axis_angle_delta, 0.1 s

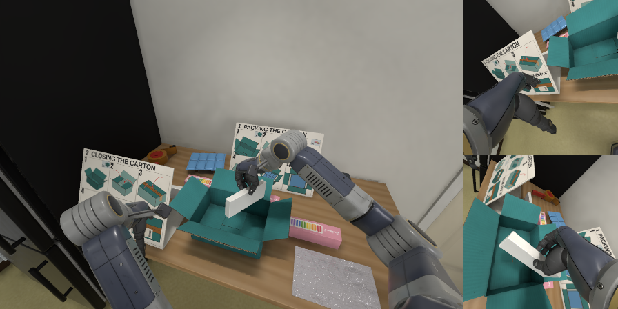R 585 -162 230, 0 0 -100, 84 54 0, 17, tips 14 30 125, 21 63 125, 4 63 125, -12 59 121, -27 59 109. L 491 146 210, 0 0 -100, -100 0 0, 96, tips 15 12 123, 21 -106 124, 4 -106 125, -13 -107 122, -28 -104 102. Base. Head -11 33. Camera 121 -19 683, 82 -16 -55, -20 -98 0

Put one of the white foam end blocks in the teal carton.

right position: -0.1 0.0 0.0; rotation: 0.54 0.10 -0.84 0.1; gripper: 0.2; thumb: 0.0 1.2 -0.3; index: 0.0 -0.7 -0.2; middle: 0.0 -0.4 -0.2; ring: -0.1 0.0 0.0; little: 0.0 0.0 0.0
left position: 0.0 0.0 0.0
base: 0.0 0.0 0.0
